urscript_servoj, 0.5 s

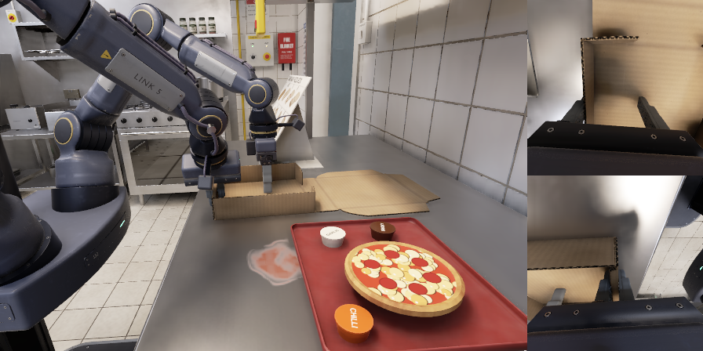R joints -7 34 13 106 -1 40 104, 429 -14 901, -2 44 -90, -100 -9 -1, 10. L joints -23 47 -13 78 -11 60 21, 546 95 895, 1 0 -100, 3 -100 0, 78. Torso joints 471. Base. Camera 511 -632 1170, 4 94 -33, 100 -5 -4
servoj([-0.1168, 0.5981, 0.2243, 1.8454, -0.0246, 0.7015, 1.8076]) # right
rq_move(232) # right
servoj([-0.4088, 0.8245, -0.2337, 1.3670, -0.1968, 1.0497, 0.3748]) # left
rq_move(75) # left
set_torso([0.471])
set_base([0.000, 0.000, 0.0000])

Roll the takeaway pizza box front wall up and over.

servoj([-0.1141, 0.6397, 0.2148, 1.8334, -0.0306, 0.6910, 1.7969]) # right
rq_move(242) # right
servoj([-0.4200, 0.8442, -0.2426, 1.3649, -0.2091, 1.0537, 0.3868]) # left
set_torso([0.469])
set_base([0.000, 0.000, 0.0006])
